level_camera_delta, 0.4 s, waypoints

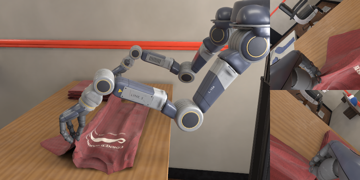R -115 413 1451, -2 100 0, -99 -2 16, 0, tips 16 38 125, 21 51 126, 3 48 125, -13 47 122, -27 48 109. L -211 414 853, -2 100 0, 99 2 -16, 0, tips 15 -36 125, 22 -50 126, 4 -51 126, -13 -48 122, -28 -49 109. Base. Camera 1309, 0 28 96, 100 0 0

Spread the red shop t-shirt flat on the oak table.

R534468495500500501500t504537480i497478489m502492495r500500500l500500500 L533468494500500501500t505461480i496522489m500512494r500500500l500500500 B500500500
